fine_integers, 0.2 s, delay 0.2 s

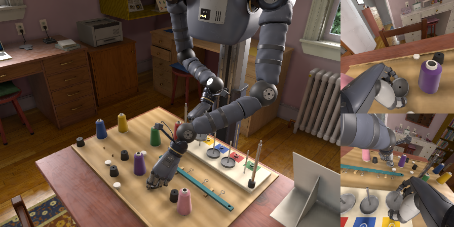R 282 87 90, 16 31 -94, 89 -45 1, 35, tips 16 12 124, 15 80 125, 6 45 63, -10 43 56, -22 42 50. L 560 78 26, 8 -33 -94, -97 -23 0, 38, tips 16 -10 124, 15 -82 126, 6 -44 74, -10 -41 66, -21 -39 60. Base. Camera 1048 582 746, -65 -56 -52, -65 76 -1
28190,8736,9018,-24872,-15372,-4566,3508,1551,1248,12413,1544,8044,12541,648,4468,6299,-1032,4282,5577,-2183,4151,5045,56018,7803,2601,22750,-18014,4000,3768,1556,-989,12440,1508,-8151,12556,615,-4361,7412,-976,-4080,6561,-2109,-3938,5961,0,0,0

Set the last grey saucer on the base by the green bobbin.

28203,8712,4571,-24855,-15368,-4555,2008,1551,2048,12363,1594,7294,12491,650,4472,6295,-1067,4227,5630,-2140,4151,5048,56050,7827,2556,22758,-18022,4006,2089,1554,-2289,12345,1602,-6861,12423,615,-4361,7112,-976,-4080,6261,-2109,-3938,5660,8,3,-4
